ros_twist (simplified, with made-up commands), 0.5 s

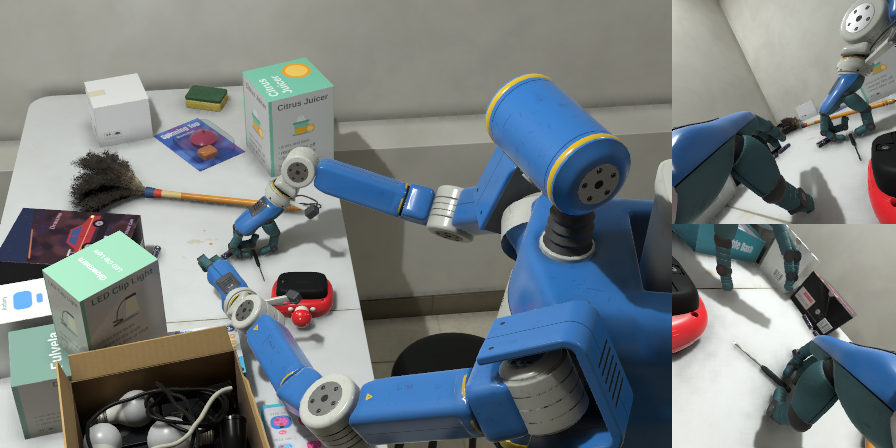R 605 -445 -1, 0 0 -100, 93 38 0, 9, tips 18 30 106, 18 64 108, 6 43 74. L 635 -290 50, 21 -62 -76, -65 49 -58, 85, tips 15 3 124, 21 -97 125, 4 -97 125. Base. Camera 262 1216 1363, 8 -79 -60, -99 -11 0

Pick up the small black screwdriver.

right_twist: {linear: {x: -0.001, y: 0.001, z: -0.009}, angular: {x: 0.00, y: 0.00, z: 0.00}}
right_gripper: {position: 0.003}
right_thumb: {thumb_x: 0.000, thumb_y: 0.008, thumb_z: 0.000}
right_index: {index_x: 0.001, index_y: -0.010, index_z: 0.000}
right_middle: {middle_x: 0.000, middle_y: 0.000, middle_z: 0.000}
left_twist: {linear: {x: 0.000, y: 0.000, z: 0.000}, angular: {x: 0.00, y: 0.00, z: 0.00}}
left_gripper: {position: 0.085}
left_thumb: {thumb_x: 0.000, thumb_y: 0.000, thumb_z: 0.000}
left_index: {index_x: 0.000, index_y: 0.000, index_z: 0.000}
left_middle: {middle_x: 0.000, middle_y: 0.000, middle_z: 0.000}
cmd_vel: {linear: {x: 0.000, y: 0.000}, angular: {z: 0.000}}
